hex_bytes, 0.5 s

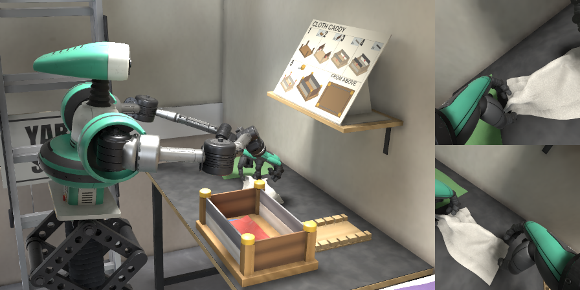R 198 765 1778, -4 100 9, 92 0 39, 44, tips 15 18 124, 24 76 125, 6 76 125, -10 40 66, -21 39 60. L 143 836 1965, 3 100 -5, -92 1 -39, 40, tips 15 -20 125, 24 -74 125, 7 -74 125, -10 -41 66, -21 -39 60. Base. Camera 1660, 1 34 94, 100 -2 0

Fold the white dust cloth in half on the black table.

8048057D98008008008B18008008008008008008008008008008008008008008008037FF83880080080095B800800800800800800800800800800800800800800800800800800
